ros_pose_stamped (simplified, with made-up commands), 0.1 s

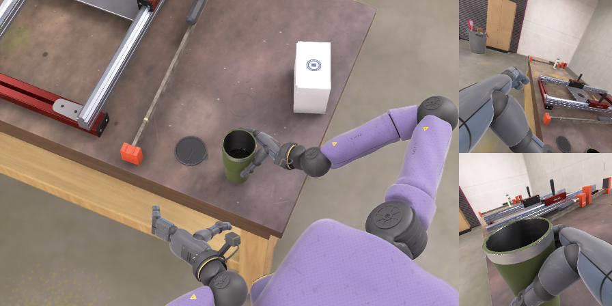R 462 -314 113, 55 61 -57, 76 -65 4, 74, tips 16 -9 105, 26 81 107, 7 81 107. L 396 -39 379, 36 -76 -54, -91 -41 -3, 83, tips 17 31 90, 26 -113 92, 7 -113 92. Camera 29 376 1794, 24 -36 -90, -83 -56 0
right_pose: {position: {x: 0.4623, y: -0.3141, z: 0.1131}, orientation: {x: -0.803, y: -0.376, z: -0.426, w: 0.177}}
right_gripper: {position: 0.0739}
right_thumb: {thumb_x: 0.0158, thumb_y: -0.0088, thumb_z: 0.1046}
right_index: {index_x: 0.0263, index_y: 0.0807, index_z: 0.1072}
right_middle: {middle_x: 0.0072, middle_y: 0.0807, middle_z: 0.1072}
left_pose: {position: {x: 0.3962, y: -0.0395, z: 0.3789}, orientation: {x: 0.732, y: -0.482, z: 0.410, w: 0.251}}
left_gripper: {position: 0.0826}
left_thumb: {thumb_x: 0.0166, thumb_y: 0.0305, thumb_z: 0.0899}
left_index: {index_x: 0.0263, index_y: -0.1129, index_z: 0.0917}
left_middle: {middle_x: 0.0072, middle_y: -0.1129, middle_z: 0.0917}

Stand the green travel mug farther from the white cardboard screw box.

right_pose: {position: {x: 0.4396, y: -0.2930, z: 0.1077}, orientation: {x: -0.792, y: -0.400, z: -0.420, w: 0.191}}
right_gripper: {position: 0.0590}
right_thumb: {thumb_x: 0.0169, thumb_y: 0.0083, thumb_z: 0.1080}
right_index: {index_x: 0.0263, index_y: 0.0619, index_z: 0.1059}
right_middle: {middle_x: 0.0072, middle_y: 0.0689, middle_z: 0.1069}
left_pose: {position: {x: 0.3964, y: -0.0395, z: 0.3788}, orientation: {x: 0.732, y: -0.482, z: 0.411, w: 0.252}}
left_thumb: {thumb_x: 0.0166, thumb_y: 0.0306, thumb_z: 0.0898}
left_index: {index_x: 0.0263, index_y: -0.1125, index_z: 0.0916}
left_middle: {middle_x: 0.0072, middle_y: -0.1133, middle_z: 0.0916}
